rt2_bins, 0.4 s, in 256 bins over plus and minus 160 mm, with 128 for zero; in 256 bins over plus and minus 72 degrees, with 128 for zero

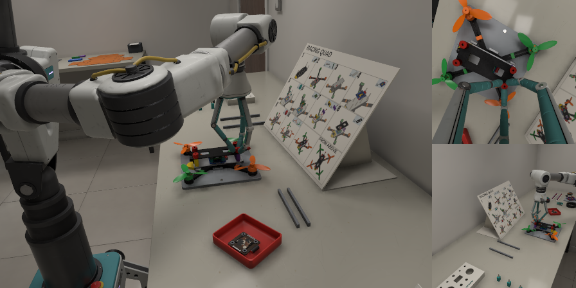R 579 -108 58, 0 0 -100, 100 -4 0, 9, tips 0 -9 199, 9 6 199, -11 7 199. Base. Camera 468 -860 428, 7 90 -42, 99 -11 -8

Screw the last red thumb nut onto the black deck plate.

0 129 129 128 128 128 37 255 128 128 128 128 128 128 128 128 128 128 128 128
